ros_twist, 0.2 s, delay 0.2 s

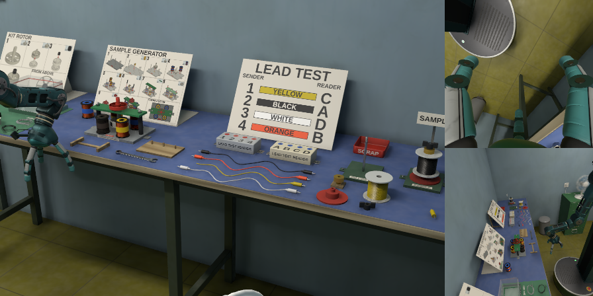R 330 4 -2, 0 0 -100, 100 0 0, 148, tips 0 -84 153, 73 42 153, -73 42 153. Base. Camera -857 -1356 791, 80 46 -39, 50 -87 0

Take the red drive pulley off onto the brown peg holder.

twist: {linear: {x: 0.020, y: -0.017, z: 0.030}, angular: {x: -0.07, y: -0.27, z: -0.24}}
gripper: {position: 0.138}
thumb: {thumb_x: 0.000, thumb_y: 0.045, thumb_z: 0.000}
index: {index_x: -0.038, index_y: -0.023, index_z: 0.000}
middle: {middle_x: 0.038, middle_y: -0.023, middle_z: 0.000}
cmd_vel: {linear: {x: 0.000, y: 0.000}, angular: {z: 0.00}}
